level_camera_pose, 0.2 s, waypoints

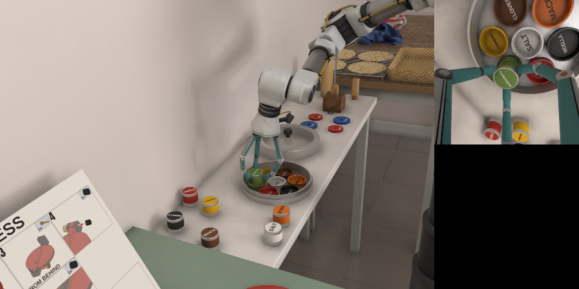R 61 677 1160, -20 97 11, 2 12 -99, 39, tips 0 -26 199, 22 13 199, -23 13 199. Camera 724, -3 44 90, 100 8 0
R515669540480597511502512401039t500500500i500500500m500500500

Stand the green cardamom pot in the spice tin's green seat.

R515671540481597511502511401040t500499500i501500500m499501500
